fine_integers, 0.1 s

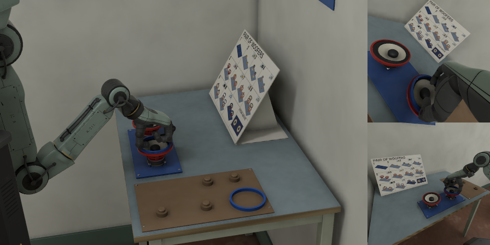R 421 -245 67, 0 0 -100, 79 -61 0, 25, tips 22 25 128, 22 88 130, 8 52 90, -13 48 80. Base. Camera -947 -1022 999, 79 39 -48, 42 -91 -5
42137,-24482,6740,28138,13922,1,2548,2182,2545,12800,2212,8763,12989,800,5244,8965,-1340,4848,7998,0,0,0

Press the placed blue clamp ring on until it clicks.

42142,-24491,6134,28164,13903,-63,2588,2221,2536,12909,2142,8829,13099,763,5244,8957,-1342,4887,7958,31,1,-1
